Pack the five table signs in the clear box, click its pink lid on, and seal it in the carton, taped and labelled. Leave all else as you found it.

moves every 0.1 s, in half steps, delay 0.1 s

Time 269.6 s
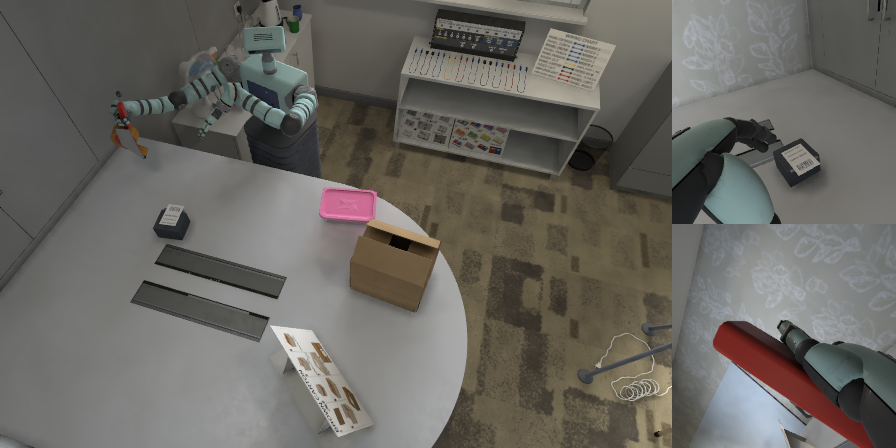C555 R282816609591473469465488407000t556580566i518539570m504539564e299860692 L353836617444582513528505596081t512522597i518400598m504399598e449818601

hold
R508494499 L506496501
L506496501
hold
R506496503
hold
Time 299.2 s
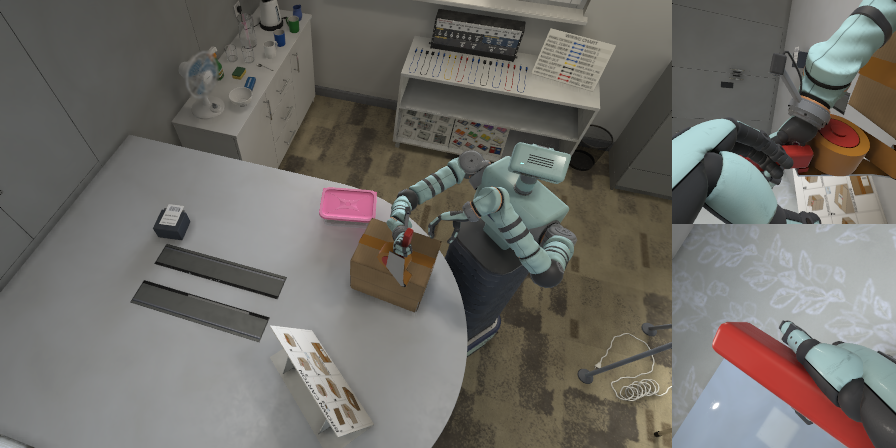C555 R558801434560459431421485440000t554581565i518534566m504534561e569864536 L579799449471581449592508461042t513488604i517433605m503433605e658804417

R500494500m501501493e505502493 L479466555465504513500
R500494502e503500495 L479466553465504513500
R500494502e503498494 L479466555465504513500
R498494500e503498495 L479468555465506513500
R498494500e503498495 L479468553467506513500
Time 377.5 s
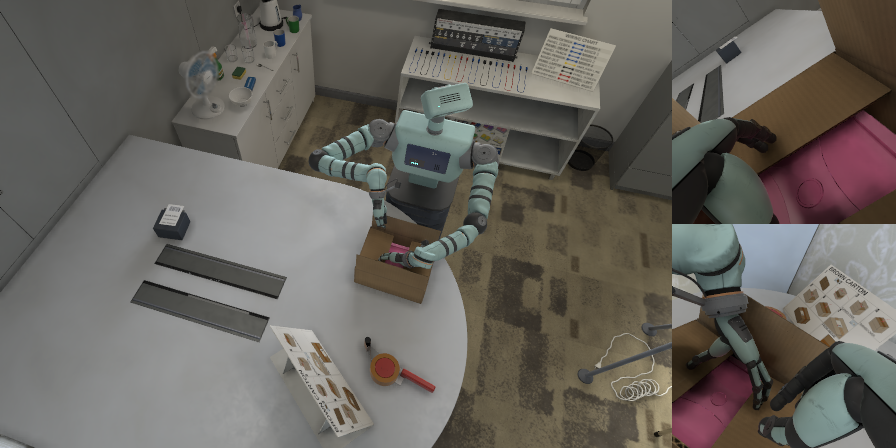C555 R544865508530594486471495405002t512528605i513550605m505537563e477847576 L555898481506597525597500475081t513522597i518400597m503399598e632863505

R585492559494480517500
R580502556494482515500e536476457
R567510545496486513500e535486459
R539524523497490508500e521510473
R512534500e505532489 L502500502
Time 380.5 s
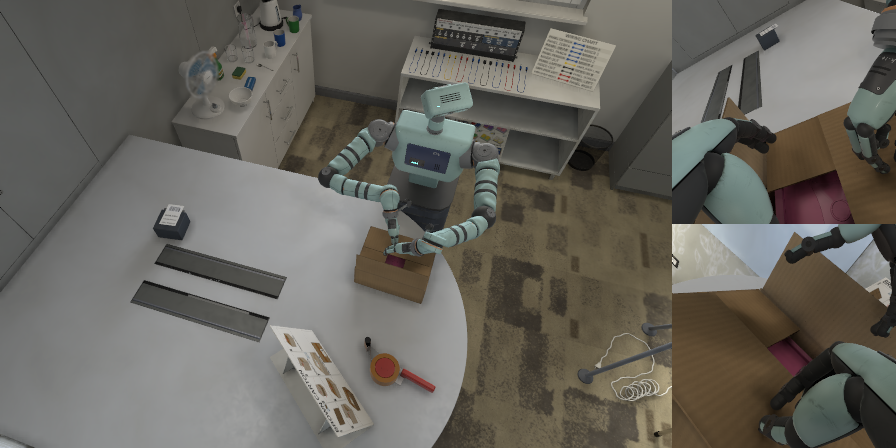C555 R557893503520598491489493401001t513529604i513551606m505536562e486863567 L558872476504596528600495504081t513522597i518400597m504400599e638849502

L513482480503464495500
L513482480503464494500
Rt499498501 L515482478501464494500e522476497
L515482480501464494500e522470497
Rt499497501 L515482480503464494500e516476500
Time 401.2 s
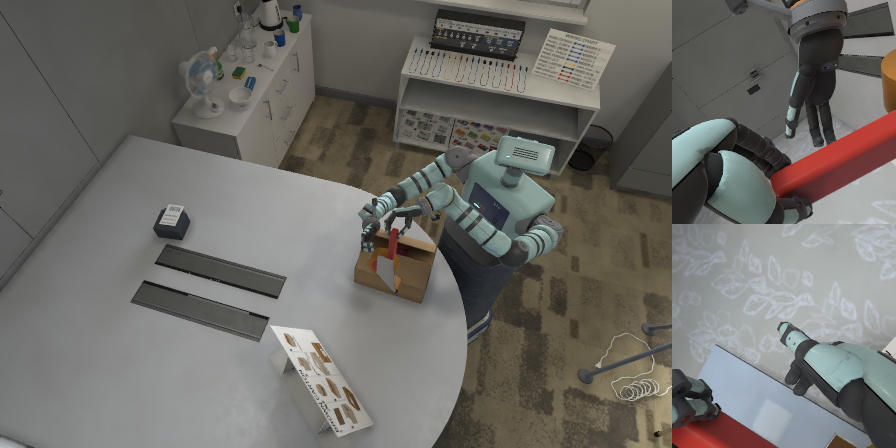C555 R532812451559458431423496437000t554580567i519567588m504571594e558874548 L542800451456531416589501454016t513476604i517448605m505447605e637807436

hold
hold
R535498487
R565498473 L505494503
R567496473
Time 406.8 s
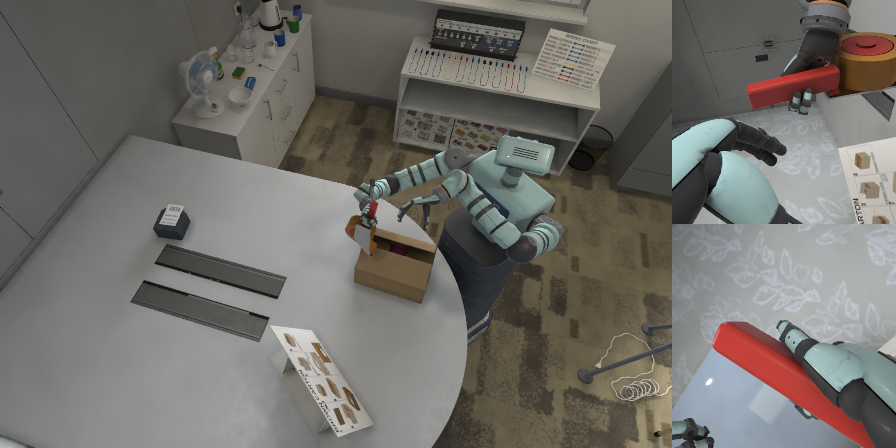C555 R531813477568469434428490431000t556580566i518540571m504538564e553876569 L561808466468564430595526480078t513506604i518415605m503415605e644800436

R466502565505496509500 L531526502535484505500t500505499i500496499m501495500
R473508552503496508500i500498495 L527530502535484505500t500510496i500490496m501490497
R479512537 L523532503533484508500t500514494i500485493m500486494
R485514524503498504500 L521536505533484508500t498511494m500489494
R490518514i500498495 L519538506533486508500i500494496m500493496
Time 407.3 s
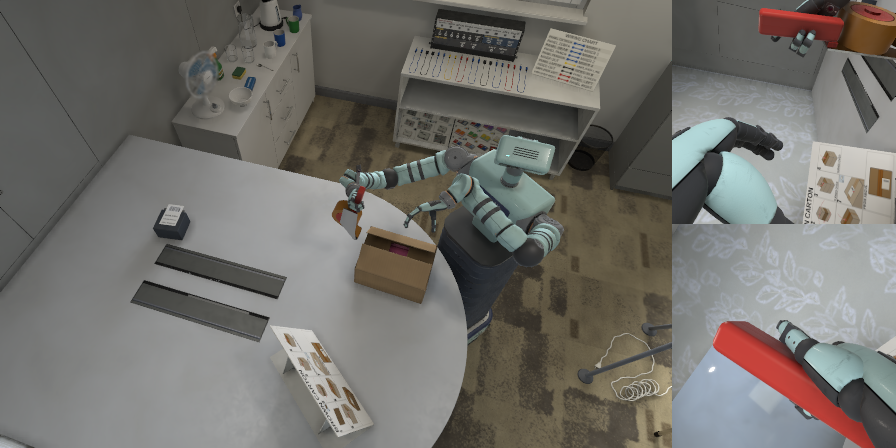C555 R522817492572475435431488429000t556580566i518540570m504538563e553876575 L567818468471581449593536504081t513517600i518403600m503404601e647801432

R493522509 L517540506533486508500t501503498i500498498
R495522507 L517542508533484508500
R497522505500500502500 L517542508533484506500
R495522505 L517542508535486505500
R495522505 L517544508535486507500
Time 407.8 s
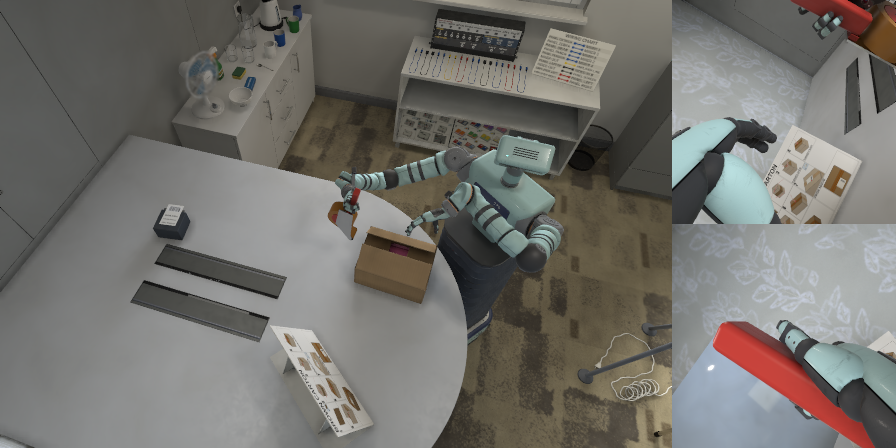C555 R519824495572474435431487428000t556580566i518540570m504538563e554880576 L571831471471592473588536530081t513522597i518400597m504399599e649804428

R497520505 L517544508533484508500
R495520505502500500500 L517542506533484508500
R495522507 L517542506533486508500
R497522506 L519544507533486506500
R495522505500500502500 L519544507533486506500
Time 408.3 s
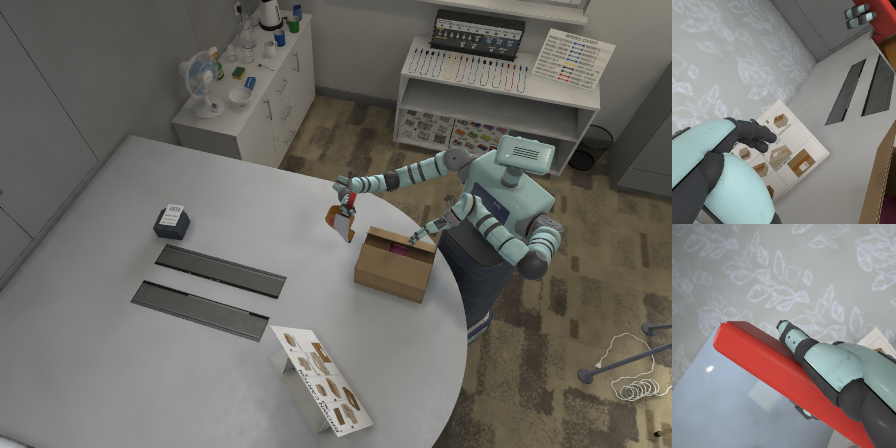C555 R516832497572474435431488428000t556580566i518540570m504538563e556883576 L574844474466594500580529553081t513522597i518400597m504399599e650809424

R495522505 L517544508533484508500
R495522505 L517544508533484508500
R495522507 L517544508533486508500
R495522507 L517546508533486508500
R495520507500500500500 L517546508533486508500
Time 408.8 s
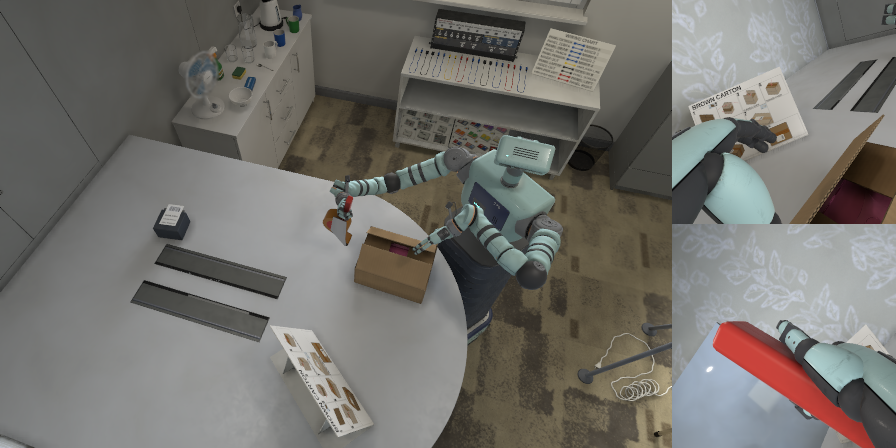C555 R513839498572473436431488429000t556580566i518540570m504538563e557885576 L578857477457587524569514571081t513522597i518400597m504399599e650817419

R499514504 L515534506525488505500
R502504500 L510514503510494503500
hold
hold
hold
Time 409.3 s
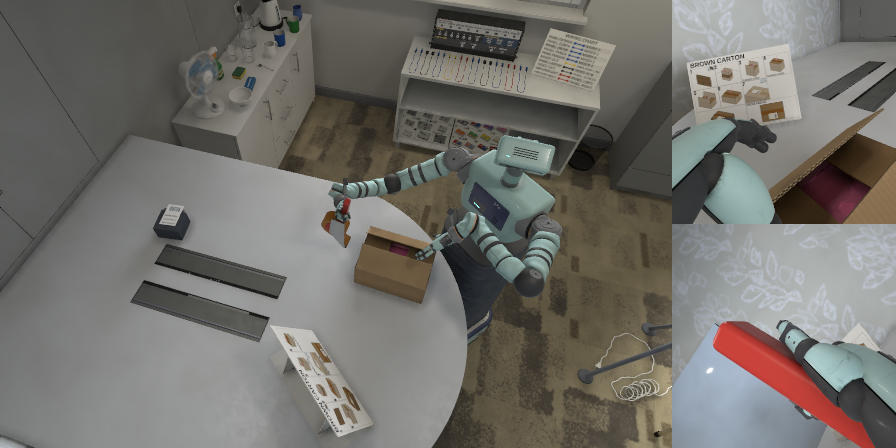C555 R511843499571472436431488429000t556580566i518540570m504538563e557886575 L580863478453582533563505577081t513522597i518400597m504399599e650821417

hold
L504496497
R506494497 L505496495
L508498497
hold
hold
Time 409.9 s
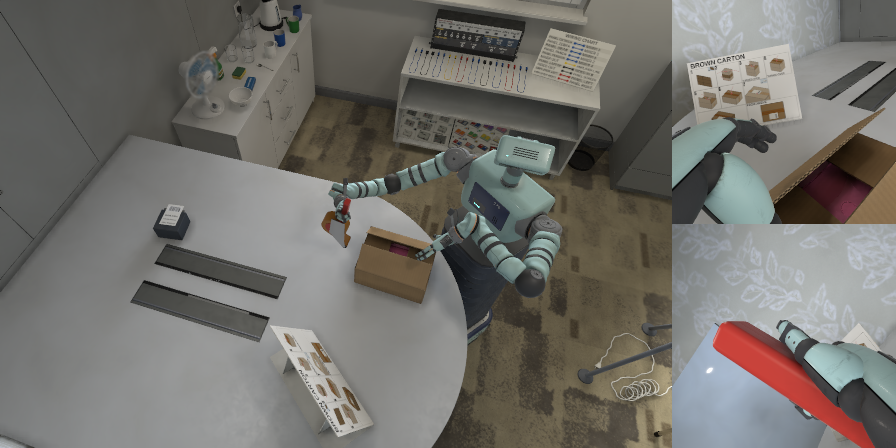C555 R512843499571472436431488429000t556580566i518540570m504538563e557886575 L580863478453582533563505577081t513522597i518400597m504399599e651821417

hold
R502494500 L500496500 B499500500
R497494496 L495496497 B496500501
R493494495 L491496495 B493501501
R491492495 L489496495 B491501502
R489492495 L487496492 B489501502
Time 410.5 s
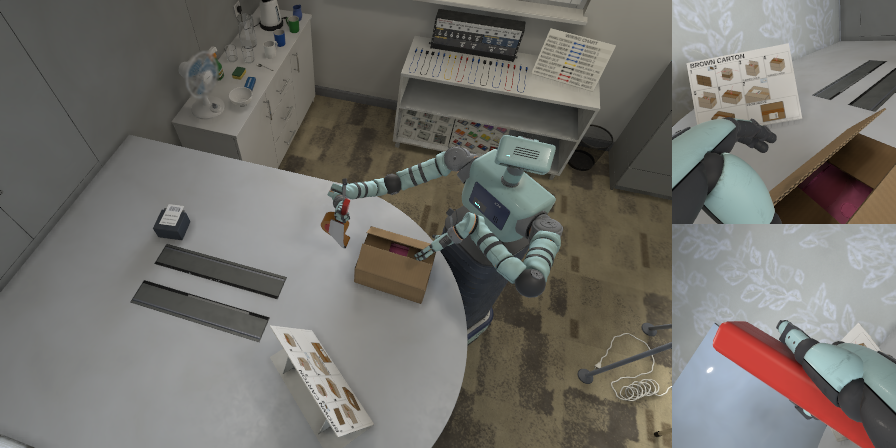C555 R511843498572472436431488428000t556580566i518540570m504538563e558883574 L579863478453582533563505577081t513522597i518400597m504399599e653822418

R485492492 L483496490500502500500 B487501502
R481494493502502502500 L481496491 B486502502
R481494493 L481496491 B487502503
R483494490i500498495 L481498491 B488501502
R485496490 L483498490 B489501502
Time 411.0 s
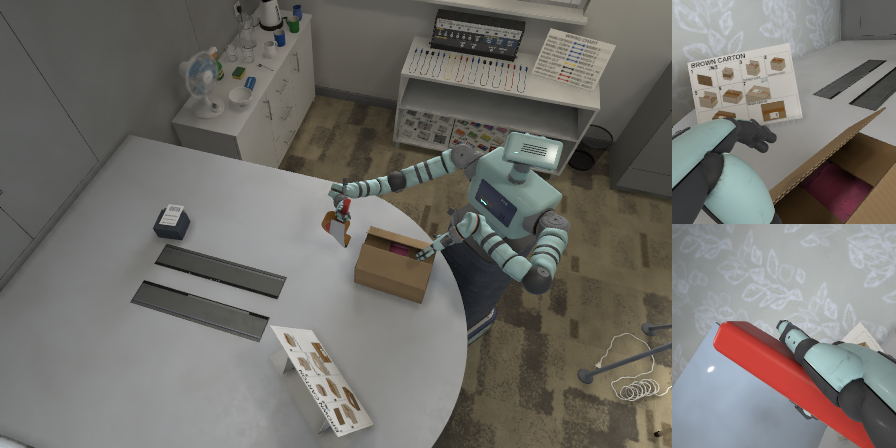C555 R512842498572472436432488428000t556580566i518540570m504538563e562876571 L580863478453582533563505577081t513522597i518400597m504399599e659825422

R489496495 L487498494 B492501502
R498494498503502504500 L495498497 B495500501
R500494498
hold
L502496500
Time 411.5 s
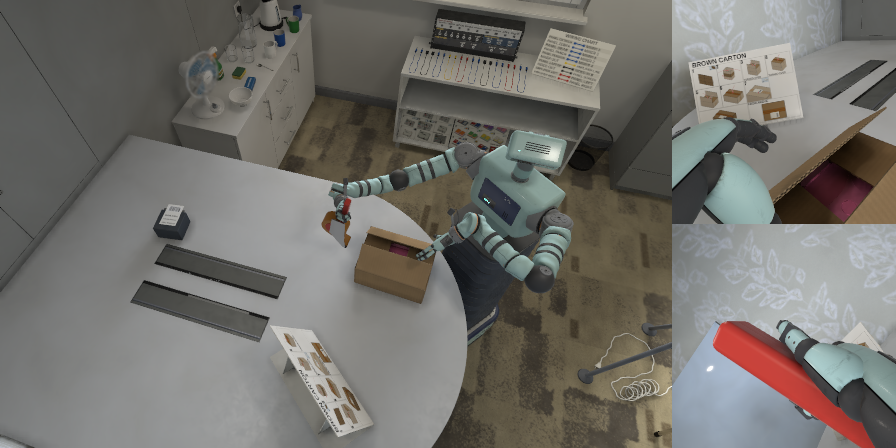C555 R511843498572473436431488428000t556580566i518540570m504538563e563873570 L580863478453582533563505578081t513522597i518400597m504399599e661825423

hold
hold
hold
R510492499498500502500 L506544499
R512492496497500505500 L506590497
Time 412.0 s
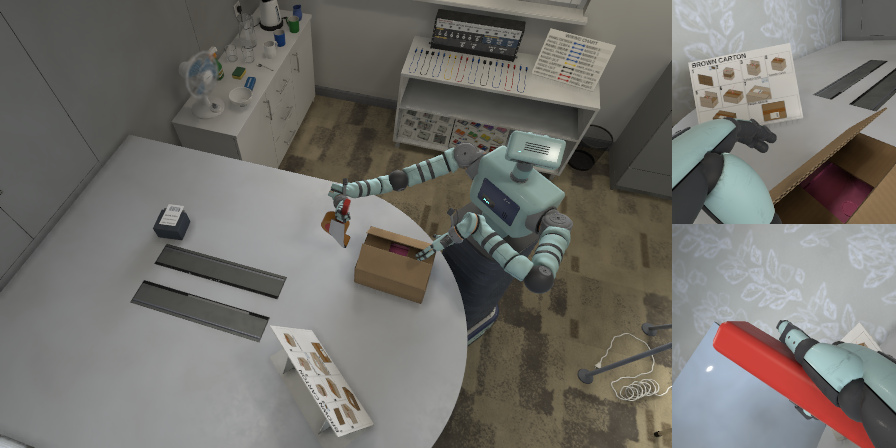C555 R512842498572472436431488428000t556580566i518540570m504538563e563874570 L580867478453582533563505578081t513522597i518400597m504399599e660828422

R511494494e502500484 L504602497500502500500
R511498492498498500500e506504481 L504596497
R513508494495498493500e510520485 L506580499
R516520498492500485500e518538487 L508560499t499500500
R516528502489500475500e525550493 L506542501m498502501
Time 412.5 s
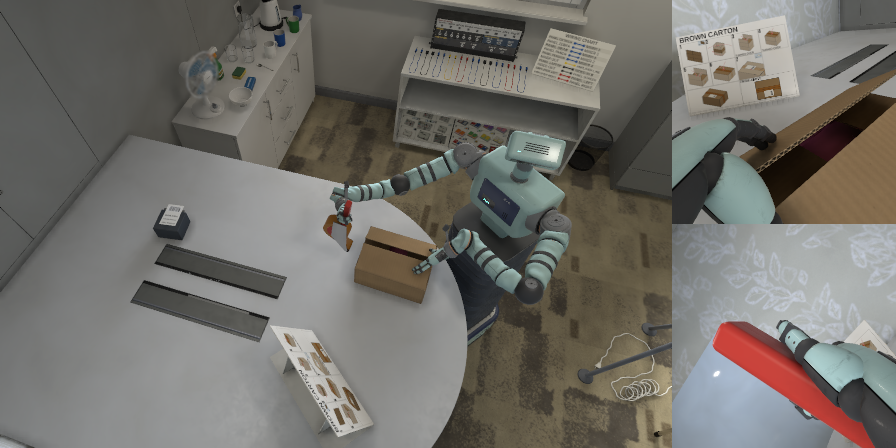C555 R514845497570464438431488429000t556580566i518539570m504538563e566880567 L580891477453582533563506577081t516523597i518400597m506396597e658845421

R516530502488500469500m500500495e530552496 L505530503t496499500e502540500
R518520498490500469500 L502522502502500500500t495499500m497504502e504542499
R517502494490500473500 Lt494499500m496505502e504530499
R517486492494500483500i500498495m501500495 L502510500t493499500
R515470492i500499493 Lt493498500m495505503
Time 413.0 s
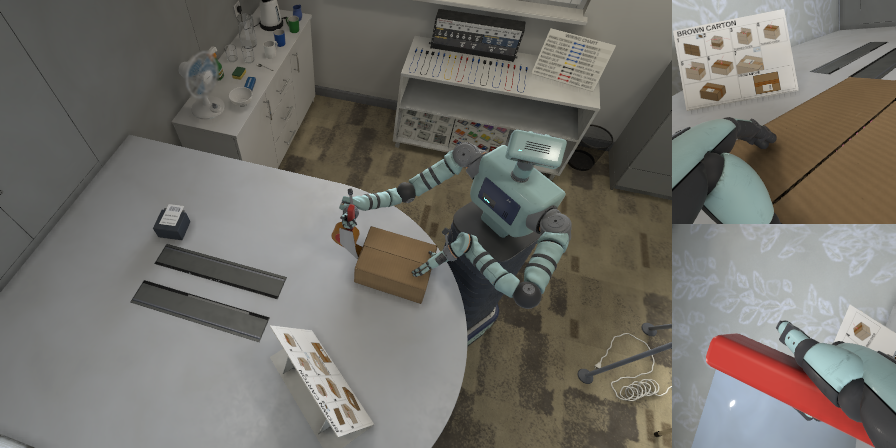C555 R516849497559444442429498429000t556580566i518537571m504537563e573891567 L580894477453582533563506577081t516523596i518400597m506397597e659851421

R515460492i501499492m501500494 Lt495498500m496502501
R517458492 Lt497495503i500503502m498502501
R521460489497500496500i501499492 Lt498493503i500505502m498503501
R524464487500500500500
R536474483503498506500m500501494 Lt498494503i500502500
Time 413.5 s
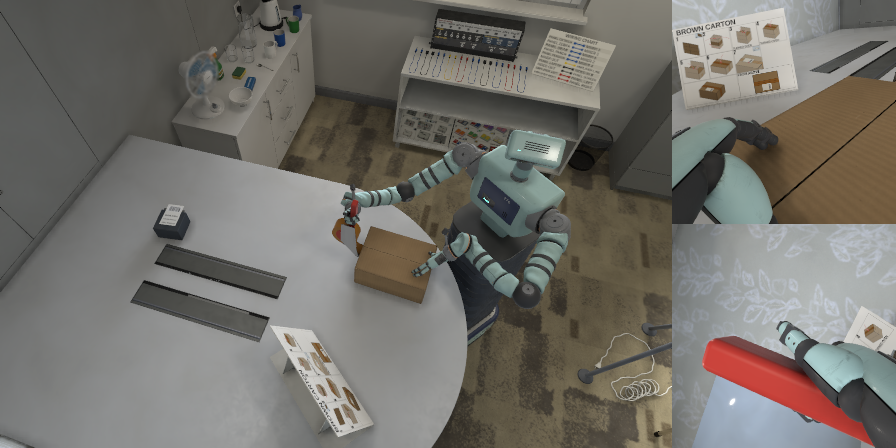C555 R519840496562448441429496430000t555580567i518535570m504536562e572890568 L580894477453582533564505577081t515521597i518404599m506397597e659852421

R550486479504498512500
R555490476506500515500 Lt498494503m498504502
R557492476508500517500 Lt497493503i500500501
R556492478506498517500
R555494476507498519500m501501494
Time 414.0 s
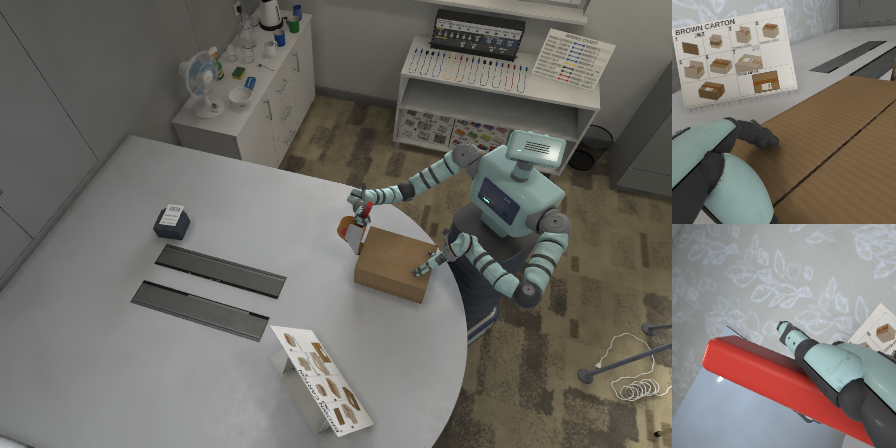C555 R532840491571468437431486429000t555580567i518535570m503535562e573892569 L580894477453582533564505577081t516521597i518404600m506396597e659852421

R555498476506498517500 Lt497495503
R555502476508498517500 Lt497496502i500499499m497504502
R556504478508500517500 Lt497497502i500498499
R556508478506500517500e503510508 Lt497498501i500497499m497503502
R552512479506498517500i500499492e503508508 Li500498499
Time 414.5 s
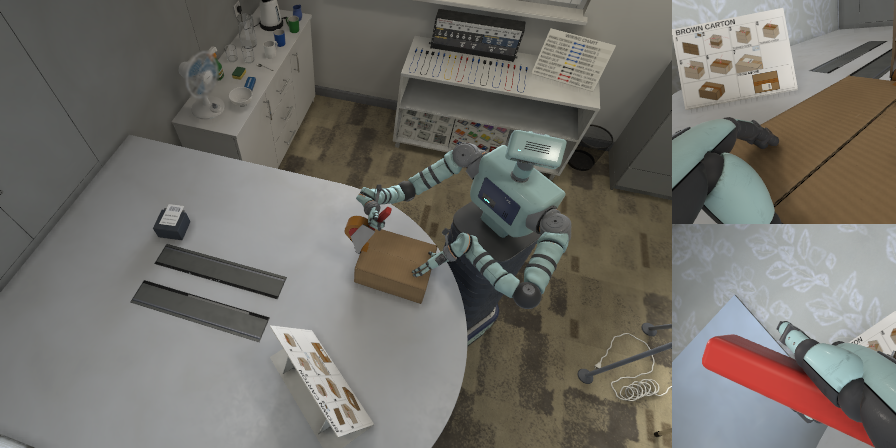C555 R546842486576491436436477427000t555580567i518535570m504535562e574893572 L580894477453582533564505577081t516521597i518402599m506396597e659852421

R548514479506498515500
R546512482506500515500 Lt496499500i500499499
R544514482506500515500
R544514482506500513500
R544516482506500511500 Lt497497502i500501501
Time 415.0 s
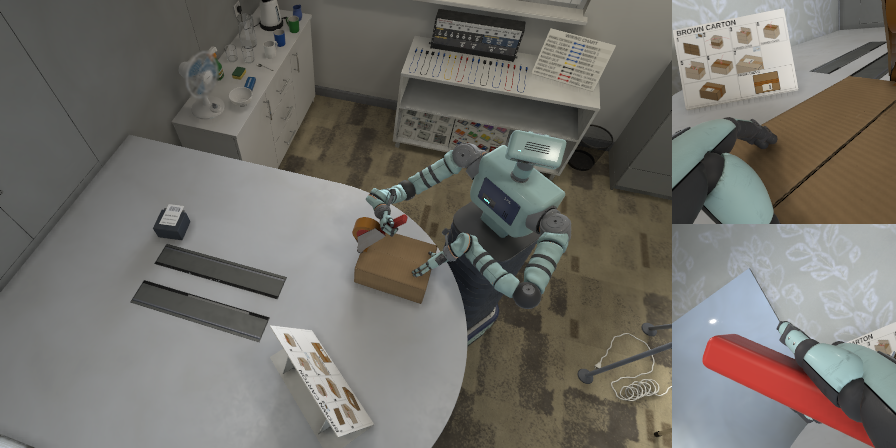C555 R556847482576509436441471425000t555580567i518535570m504535562e574894573 L580894477452582533563506577081t516521597i518401598m506397597e659852421

R542512482503500508500 Lt497496502
R544510482503500504500 Li500502501m497503501
R542508484500500502500 Li500501500
R540508484500500500500 Lt496498501i500500499
R542508484500500500500
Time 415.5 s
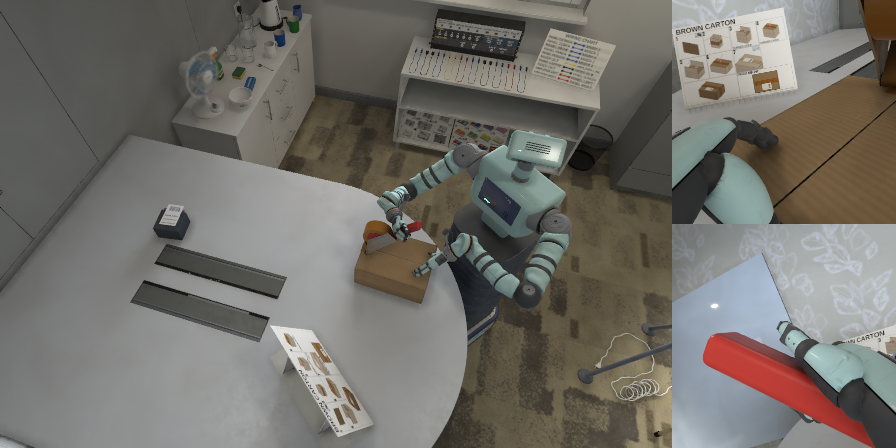C555 R569851477575519436443468424000t555580567i518535570m504535562e576897573 L581895477453582534564505577081t517521597i518403599m506396597e659852421

R541506486500500502500 Lt496497502
R525504491 Lt496495503i500501501m497504502
Lt496494503i500502502
hold
Lt496495502i500501500
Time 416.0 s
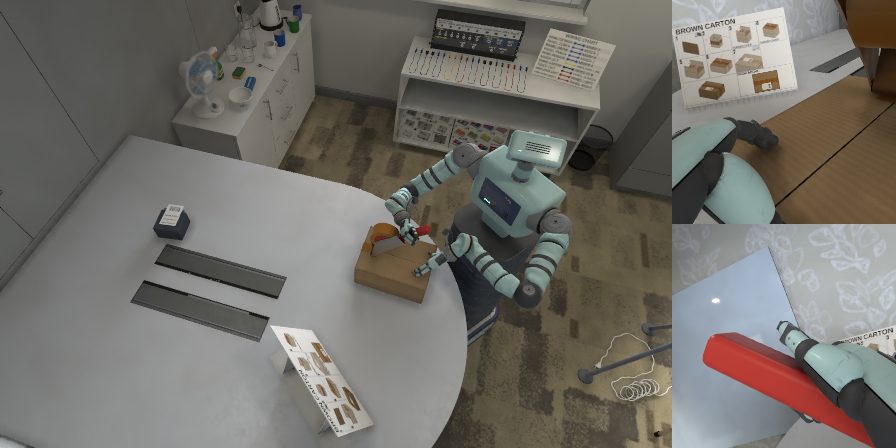C555 R574852475574522436444467424000t555580567i518535570m504535562e577898572 L581895477453582534564505577081t517521597i518403599m506397597e659852421

L500498500t496494503i500502501
L500480498500502500500t497485506i499507503m497508503
L499462494500508500500t498475507i499514504m498511503
L496466486502520500500t500473505i499516504m499510503
L491480481504530499500t500479503i500512503m500507502
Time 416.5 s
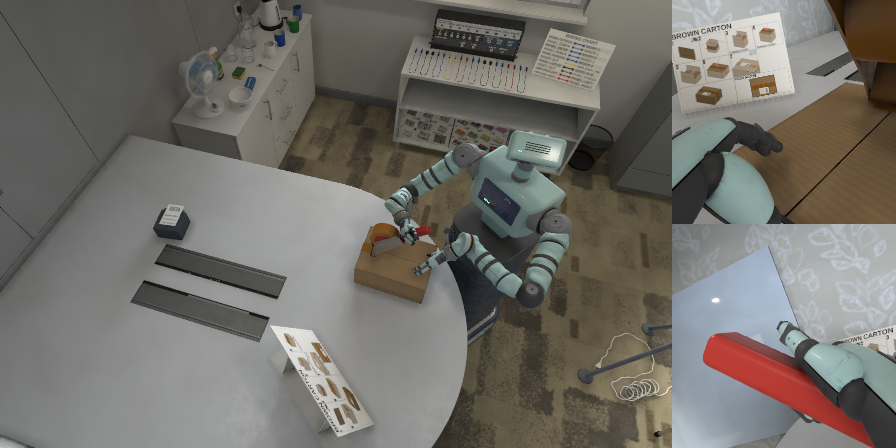C555 R574852475574522437444467424000t555580566i518535570m504535562e577898572 L580890476456582538570504572074t514498605i517417604m504407601e662848419

L494490483504528499500t499517496i501505502m500498502
Lt499518498m500501504
L500496498502504502500t499511499m500506503
L500496502t500497500m500511502
Lt500493501m500511501
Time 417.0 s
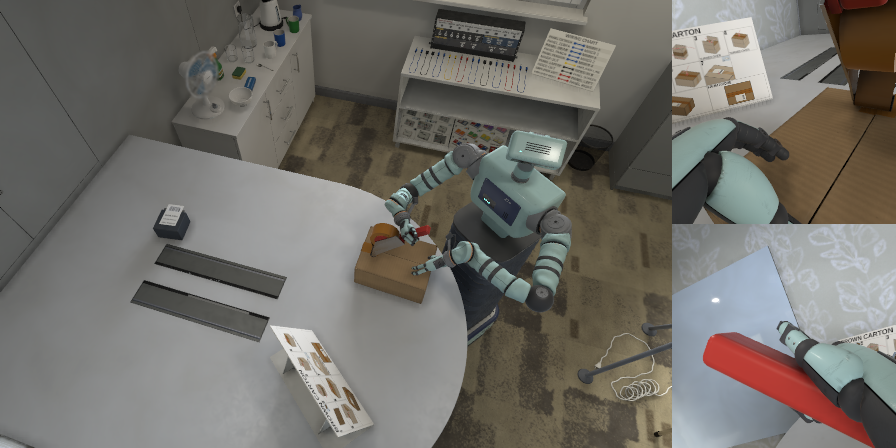C555 R574852475574522436444467424000t555580566i518535570m504535562e577898572 L579889473461580545578503562077t513507604i518422605m504412605e667848416

R502498502500500500500 Lt500494500m500506500
Lt500496501i500502500m500501500
Lt500484501i499511500m500505500
Lt501472499i499518500m500509500
L502498502t501469496i499519499m500511500
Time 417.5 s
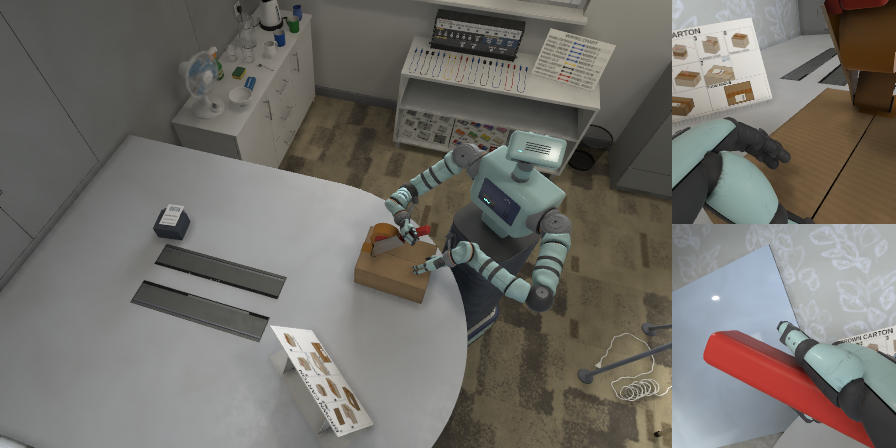C555 R574852475574524437445467423000t555580566i518535569m504535562e577897572 L579889473461580545578503562047t513487606i517432606m504424605e667848416

R500498502497500496500 L500498500500504500500t500512499i501490500m500498500
R496500503495500493500 L495498493502514500500t499523500i501483500
R494500503494498489500 L490496485502524500500
L489494481504532499500
L489494479506536499500
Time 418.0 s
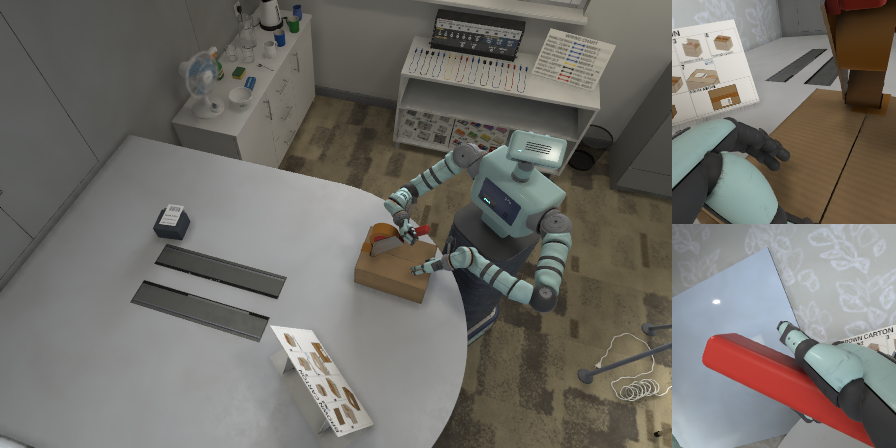C555 R573852475575521437445467423000t555580566i518535570m504535562e577898572 L577888471470580552588501548063t513498605i518422606m504422605e670846415

R500502500 L489494477506536499500
L487494478506536499500
L487492476504536501500
L487492478504536501500
L487494480504538501500
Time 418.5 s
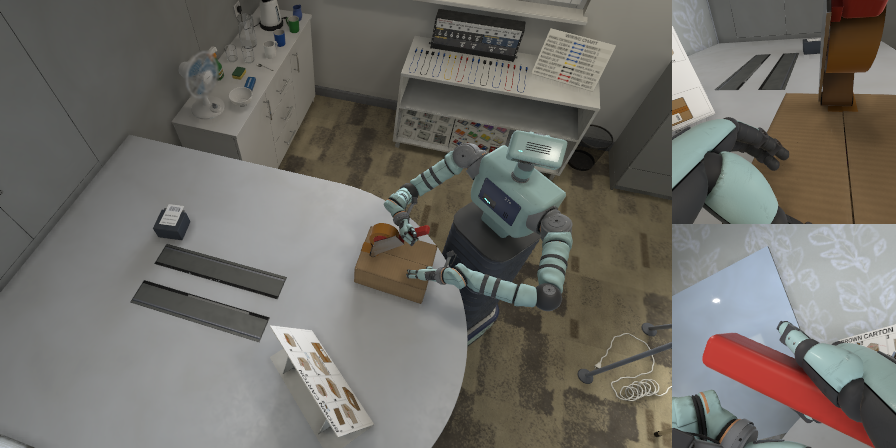C555 R573852475574522437445467423000t555580566i518535570m504535562e577898572 L574887465490577563599499516065t513499604i518422606m504422605e670844415

L487498482506536501500
L492504487506530501500
L495510493504522501500
L497520496502512500500
R502502502 L498526500500504500500
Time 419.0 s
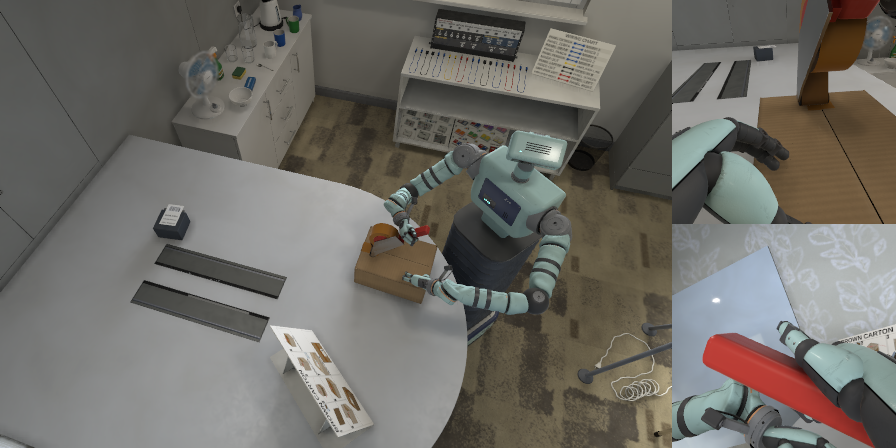C555 R573852475574522437445467423000t555580566i518535570m504535562e577898572 L572890461506574567600500491065t513499604i518422606m504422605e665856418

R512504498497500494500 L500524502
R525508493498500498500 L500516502
R539512487498500500500 L502514502
R548516483500500502500
R552518481500498502500 Lm497499502
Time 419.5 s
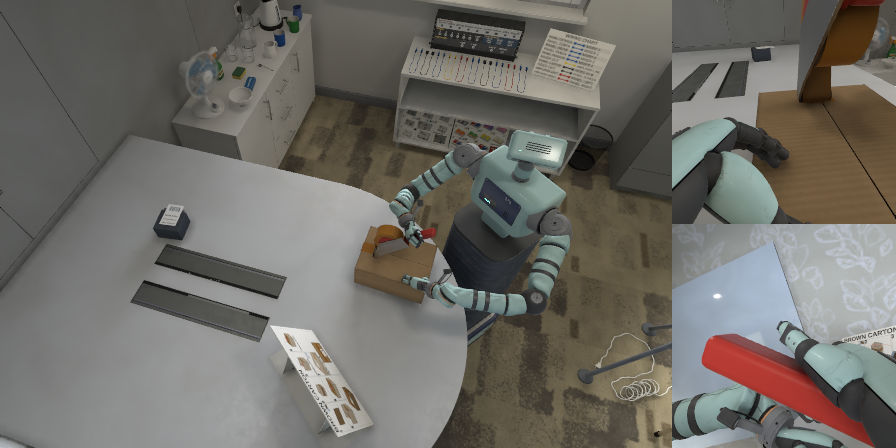C555 R580855473573527437446466423000t555580566i518535570m504535562e578899572 L572892460505574567600502491065t513499604i518422606m507422604e665858418

R550518481500498502500
R550518481501500504500e524520483 Lm496499502
R552518481500500502500e527522478 Lm495499502
R554516481500500502500e526520480
R554514481500500500500e527518478 Lm494498502
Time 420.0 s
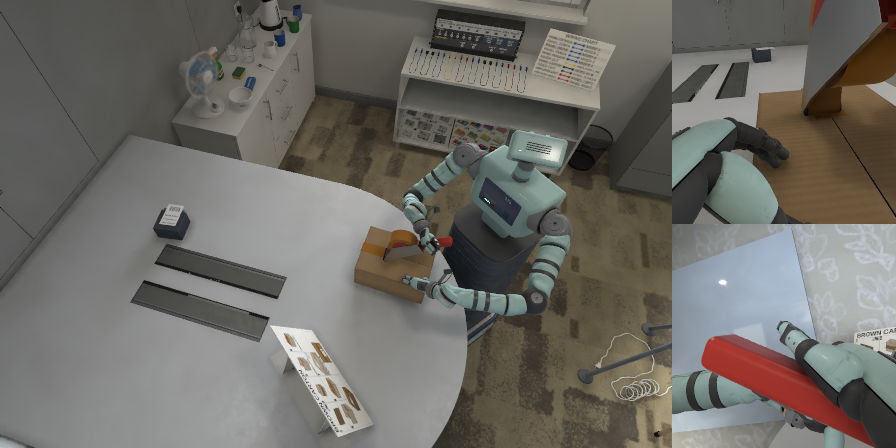C555 R596861467569537438450463422000t555580566i518535570m504535562e583903567 L572892460504574567600503491065t513499604i518422606m507422605e665859418

R554510481500498498500e531518476
R556506478499498496500 L501512504499502494500m494498502
R558504478497500494500e525512476 Lm493498502
R558502478497500494500e516506482
R558502480e510502483
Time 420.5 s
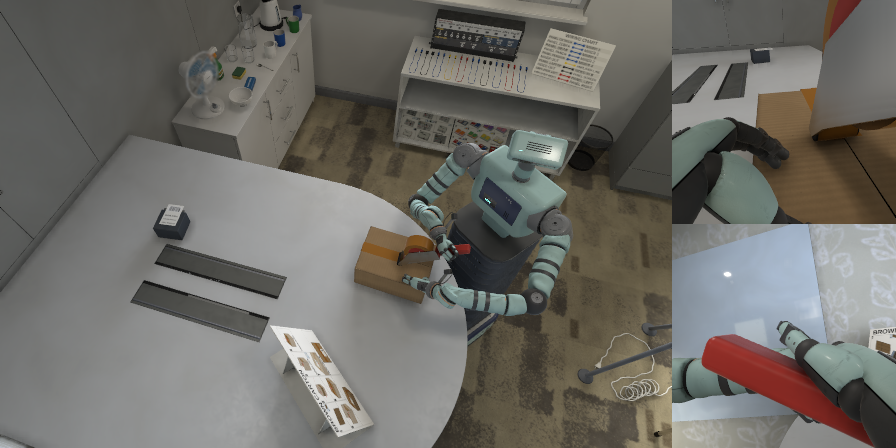C555 R610863461568540439451463421000t555580566i518535570m504535562e587904562 L572892460505574567599503490065t513499604i518422606m506422605e665859418

R558502480497500494500e506498481 Lm492499501
R558502478e501494480
R558502478497498494500e501490478 Lm492499501
R558502478e503488477 L499514504m491499501
R558502478e504488473
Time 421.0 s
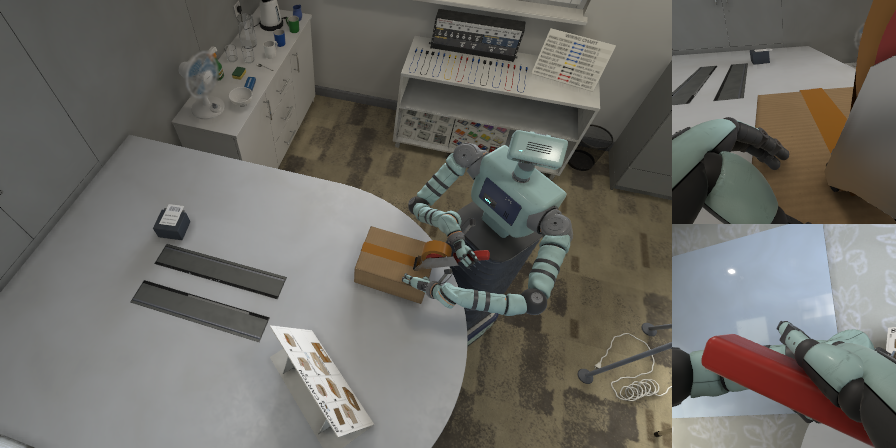C555 R628864455567542439452462421000t555580566i518535570m504535562e586900554 L572892461504574567599503490065t513499604i518422606m504422605e665859418

R558502478499500494500e506488471 Lm492498501
R554506479499500496500e506488471
R544512480498498498500e505490477
R534520483500496502500
R524528485503494508500
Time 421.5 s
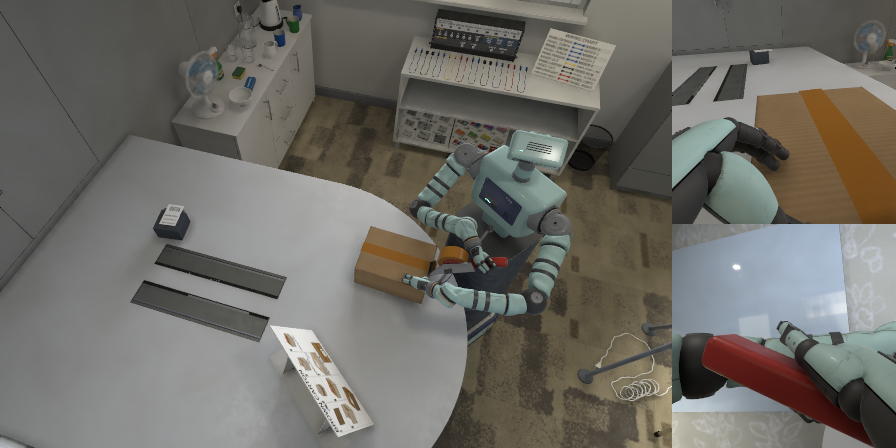C555 R642868449566546441455462420000t555581566i518535568m504535563e586895546 L572892461504574567599503490065t513499604i518422606m503422605e665859418

R513530488504494514500 Lm493498501
R499524496506494517500i500499494
R492518501507496521500m500501493
R482512504507498523500
R481510507509500521500 Lm493497501
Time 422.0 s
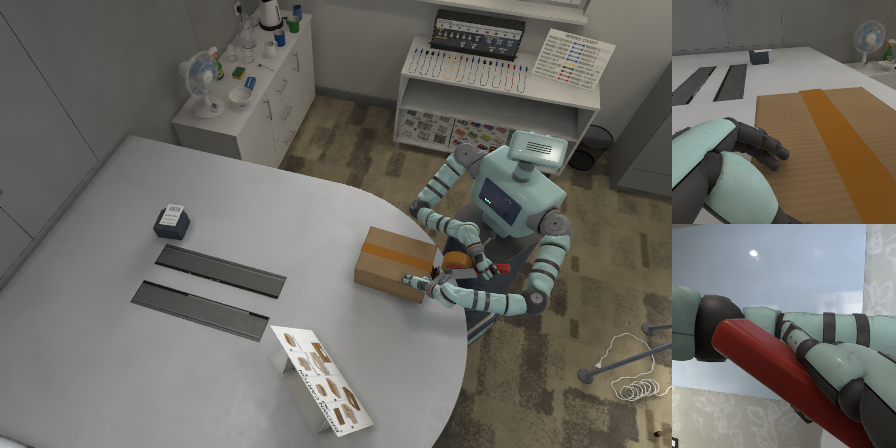C555 R643875448561557445463459416000t554582565i518534567m504535562e585893545 L572892461505574567599503490065t513499604i518422606m503422605e665859418

R485514506
R490516503503500508500
R492520503
R494522501503500504500
R494522501502500502500
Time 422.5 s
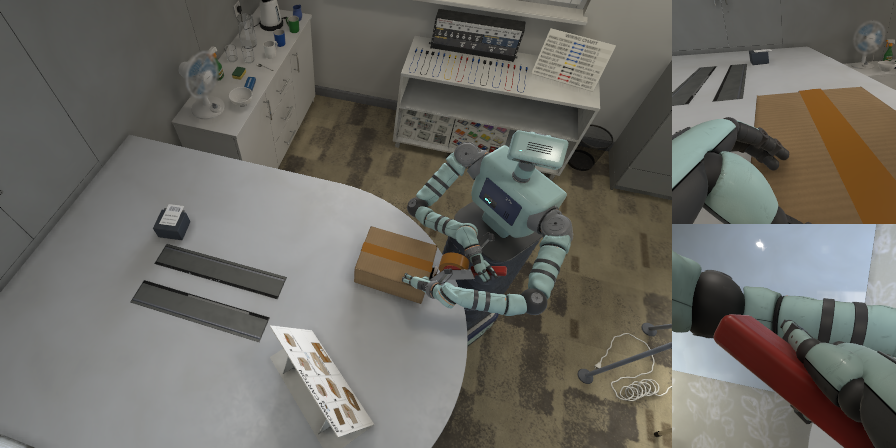C555 R641881448558562447466459415000t554582564i518534567m504534563e583893547 L573892461505574567599503490065t513499604i518422606m503422605e665859418

R494518503
R492514501
R494508501 Lm493497501
hold
R500496500500500500500
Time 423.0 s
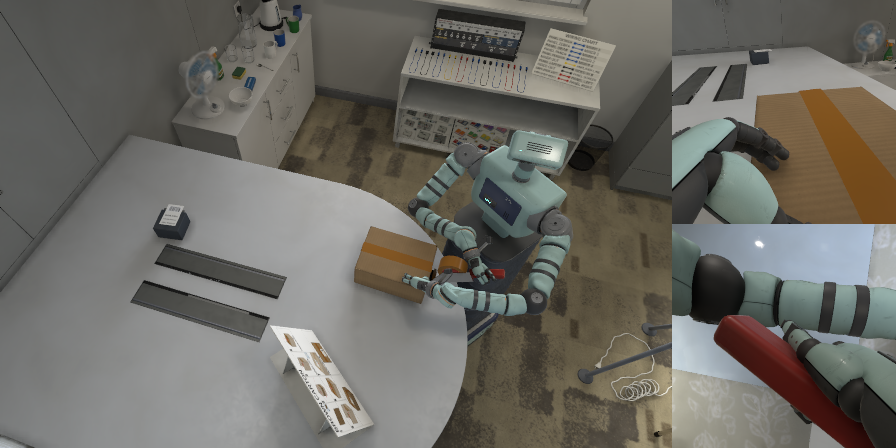C555 R641885448558561447465459415000t554582564i518534567m504534562e584895549 L573892461505574567599503490065t513499604i518422606m503422605e665859418

R520486495496500488500
R537474491493500481500
R541454488494500483500
R537434487494500489500
R527418488497500490500e514472454 Lm493496501
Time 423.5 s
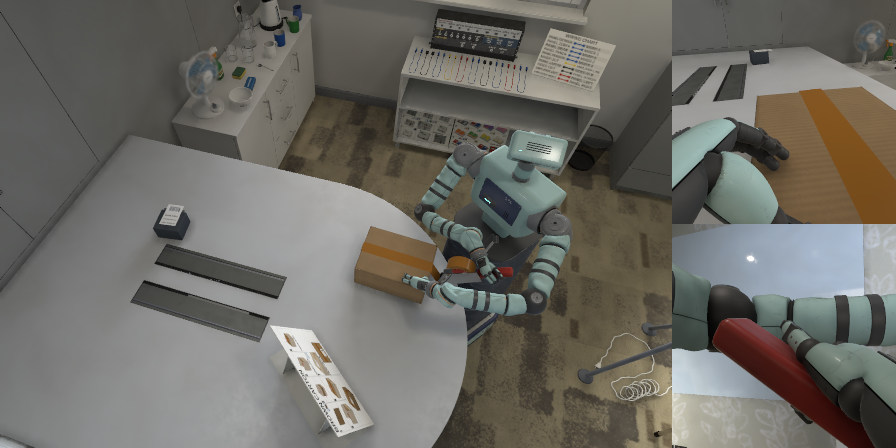C555 R650875446567548443459460418000t554582565i518534567m504534562e593899543 L572892461505574567599503490065t513499604i518422606m503422605e665859418

R513408492497500492500e494452454
R494404501497500494500e463428463
R477404507497500494500e436406476
R465404513497500492500e428390490
R465414513499500492500e437396500
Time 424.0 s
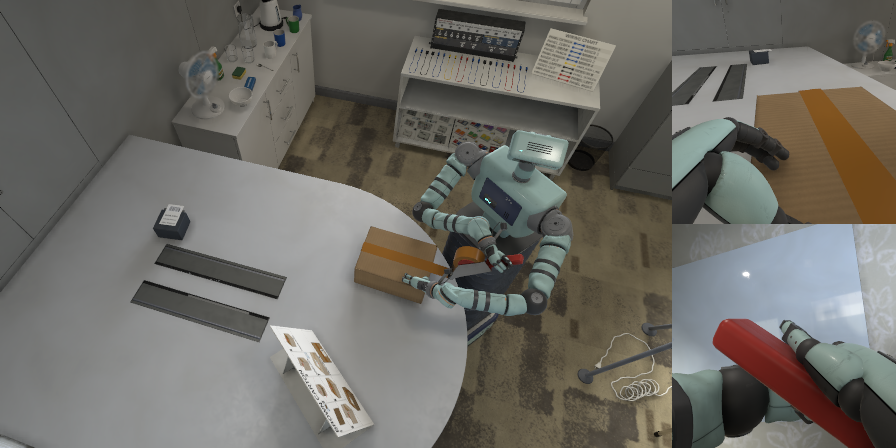C555 R650852445571540442456461419000t554582565i518534567m504534562e586885536 L573892461505574567599503490065t513499604i518422606m503422605e665859418

R479450507e466436501
R492484503e488476500
Re494492501 Lm493495501
Rt500499502
hold
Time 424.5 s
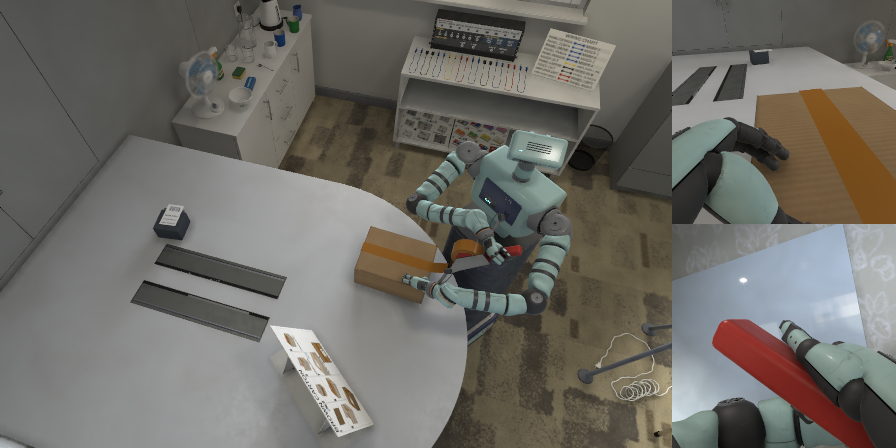C555 R647843447572537441454462420000t554581565i518534567m504534561e578872536 L572892461505574567599503490065t513499604i518422606m503422605e665859418

hold
R494498501
R490500501
R488500502
hold
Lm492495501
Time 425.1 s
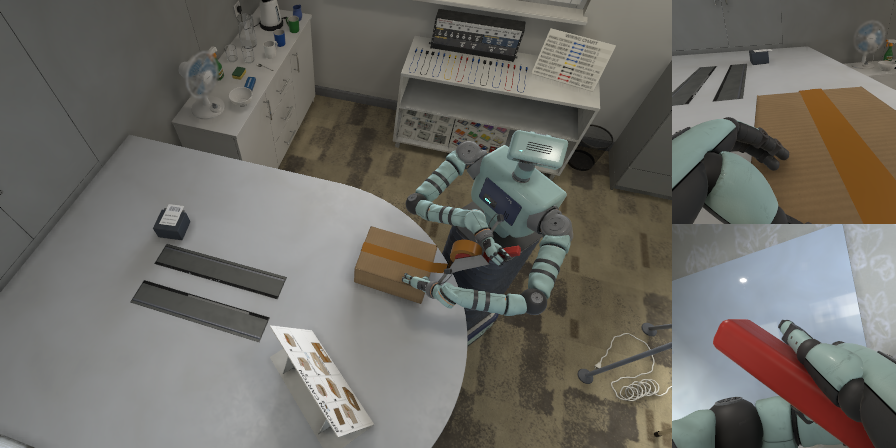C555 R646844447572537441454462420000t555581565i518534567m504534561e578872537 L572892461505574567599503490065t513499604i518422606m504422605e665859418

hold
hold
R504540497504502514500
R511580492507502523500
R513588492509502523500
R509582495509502523500e506514501
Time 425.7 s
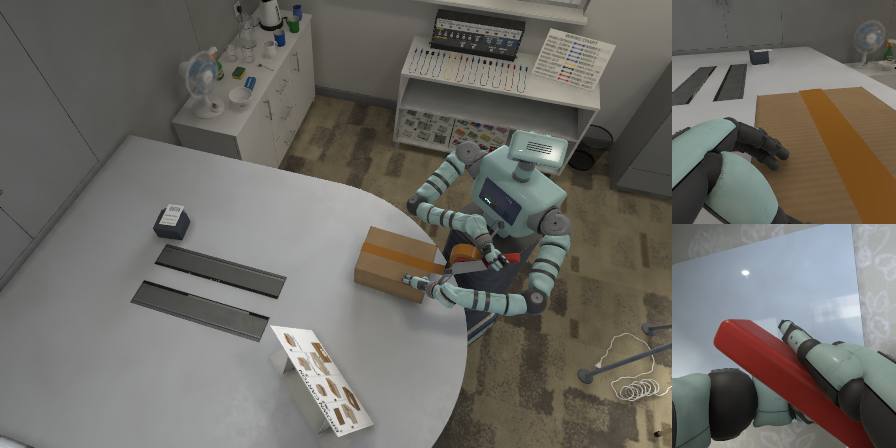C555 R648858445567547442458460419000t555581565i518534567m504534562e580878537 L572892461505574567599503490065t513499604i518422606m503422605e665859418

R498568498507502519500e497504506
R484550504506500515500e492502513
R475536507506500511500e486496516
R471526510506500511500e480488517
R469516510508500515500
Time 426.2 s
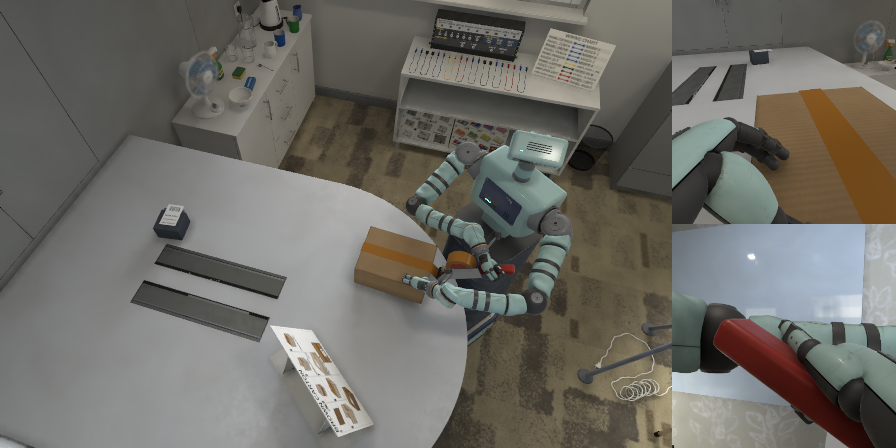C555 R645873446560556443462458418000t555581565i518534567m504534562e578880542 L572892461505574567599503490065t513499604i518422606m503422605e665859418

R473510510509500521500 Lm492495500
R477508507509500521500
R481510507508500517500
R487514506
R490518503
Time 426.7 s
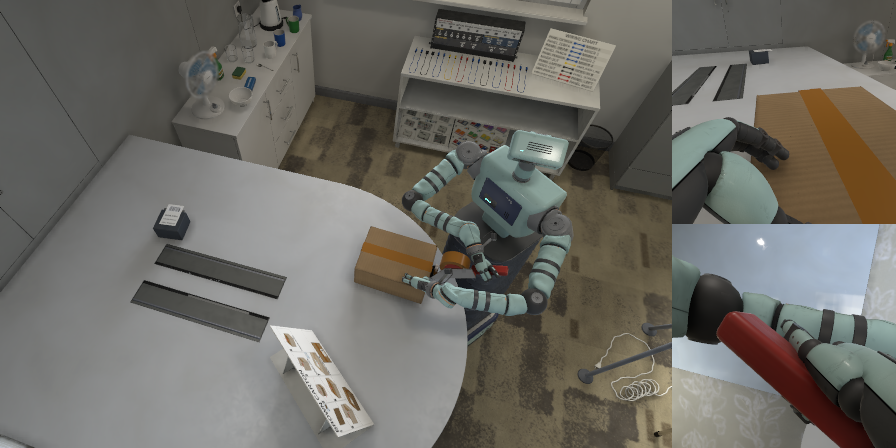C555 R640878448553566446467458416000t554583564i518534568m504534564e575876544 L573892461505574567599503490066t513499604i518422606m503421605e665859418

R490520501
R492520501503500504500
R492518501 Lm493497501
R492518501501500504500
R492514501
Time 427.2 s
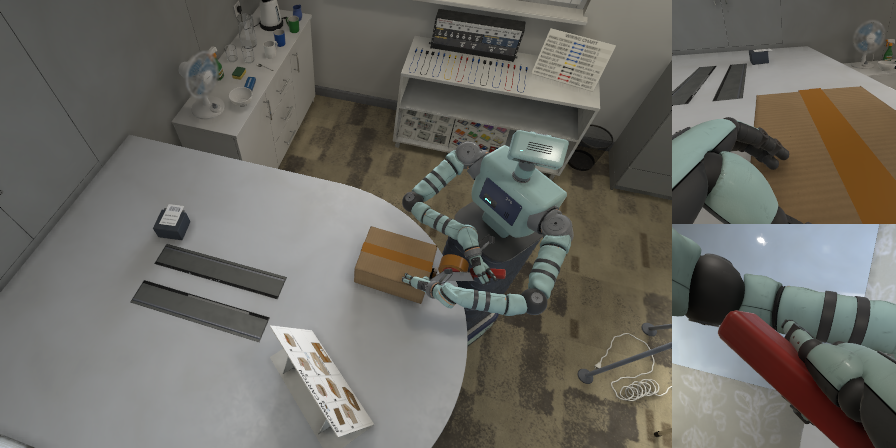C555 R640884447553565446467458416000t553583564i518534568m504534564e576881546 L573892461505574567599503490065t513499604i518422606m503421605e665859418

R494508503503500504500
R494502503 Lm493497502
R496498501502500502500
R514488496497500492500
R535476491494500483500
